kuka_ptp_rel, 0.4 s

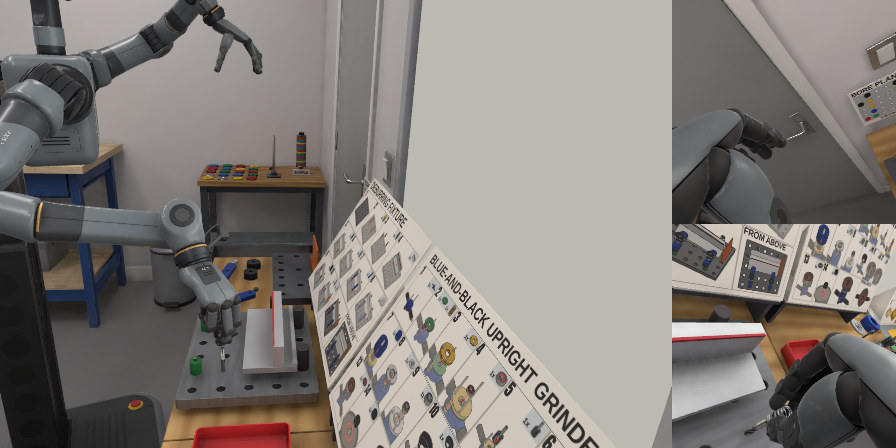R joints -38 46 15 113 13 -68 76, 309 -617 931, -1 -1 -100, 35 -94 1, 5, tips 17 36 123, 24 58 125, 6 57 125, -14 42 56. L joints 101 57 -54 96 -100 99 -121, 512 33 1384, 0 0 -100, -100 0 0, 96, tips 17 13 122, 29 -106 123, 6 -107 125, -18 -107 121. Torso joints 778. Base. Camera 159 -1385 1412, 41 85 -32, 91 -42 4

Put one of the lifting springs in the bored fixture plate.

R: PTP_REL {A1 0.56, A2 -0.53, A3 -1.01, A4 -1.22, A5 -0.98, A6 0.97, A7 0.27}
R: GRIP(0.0)
L: PTP_REL {A1 0.00, A2 0.03, A3 0.02, A4 0.05, A5 0.02, A6 0.01, A7 0.02}
